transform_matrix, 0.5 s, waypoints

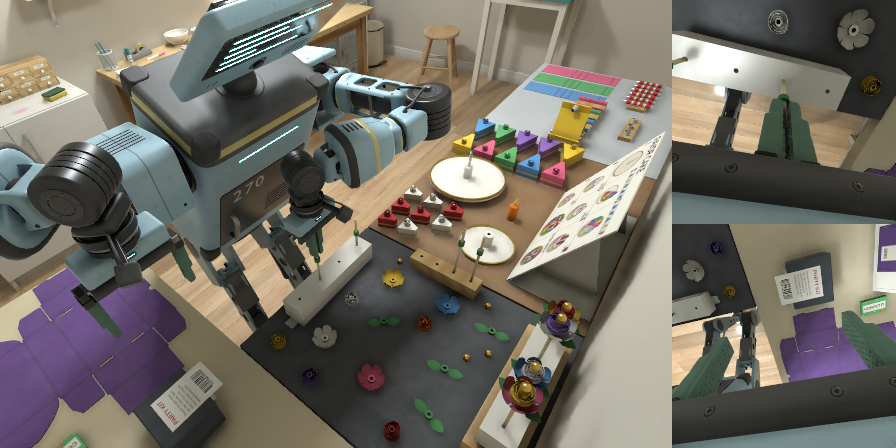R 321 -381 364, 0 0 -100, 0 -100 0, 110. L 302 -43 164, 2 0 -100, 1 -100 0, 5. Base. Camera 772 -450 819, -51 52 -68, 76 65 -7
right matrix: 1.000 0.000 0.002 0.321 0.000 -1.000 0.001 -0.381 0.002 -0.001 -1.000 0.364; gripper: 0.110
left matrix: 1.000 0.008 0.024 0.302 0.008 -1.000 0.002 -0.043 0.024 -0.002 -1.000 0.164; gripper: 0.005
base: 0.000 0.000 0.000

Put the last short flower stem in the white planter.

left matrix: 1.000 0.008 0.024 0.302 0.008 -1.000 0.002 -0.043 0.024 -0.001 -1.000 0.152; gripper: 0.006
